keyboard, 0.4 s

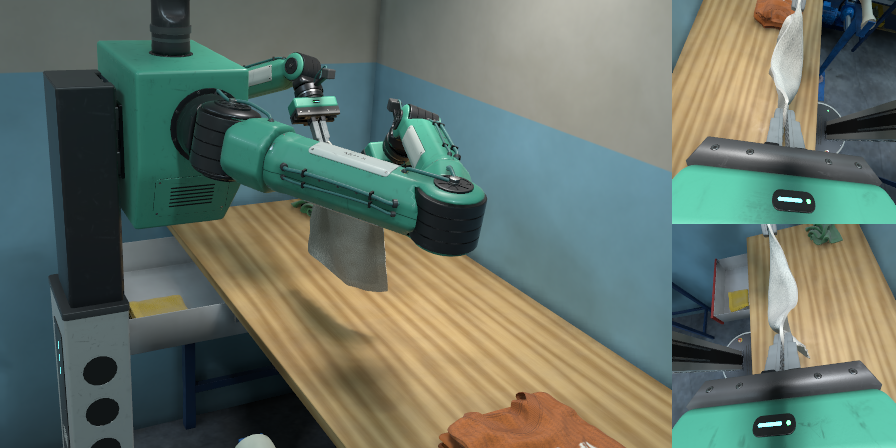R 108 506 1531, -32 72 62, 89 0 46, 3. L 3 502 1735, 30 74 -60, -89 0 -45, 5. Base. Camera 1696, 2 37 93, 100 -6 0

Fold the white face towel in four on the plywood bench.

R> d10 f12 s20 x2 L> f11 z2
